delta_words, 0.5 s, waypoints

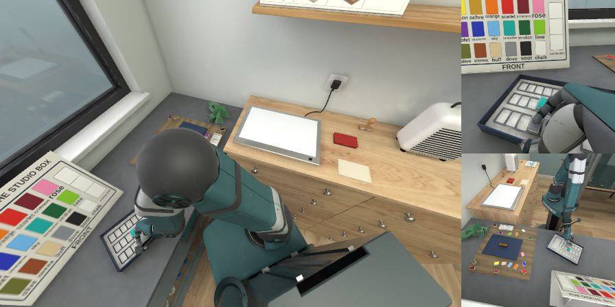R -342 675 65, -36 77 -52, -71 14 69, 17, tips 15 23 124, 17 65 124, 6 44 72. Base. Camera 710, 0 81 59, 100 0 0

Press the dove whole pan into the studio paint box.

R up 19 away 14 cw 2 tipright 1 open 10t500496500i494518503m500500501 B500500500
